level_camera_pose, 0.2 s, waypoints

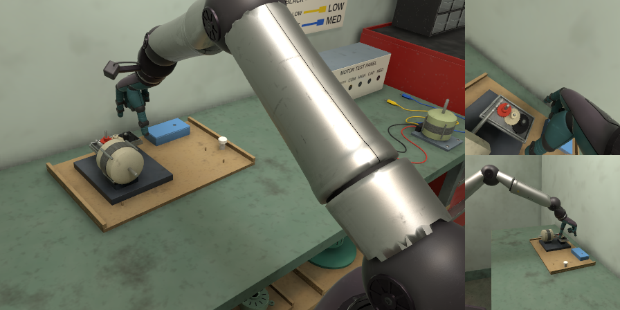R -199 489 909, 0 100 0, -67 0 74, 65, tips 16 -8 124, 15 101 125, 6 43 74, -10 41 64, -22 40 58. Camera 585, 3 53 85, 100 -6 0
R450622477500600500433500574065t500500500i500500500m500500500r500500500l500500500

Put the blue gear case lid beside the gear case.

R460624490500600500433500574065i501500500m500500501r500500501l501499501
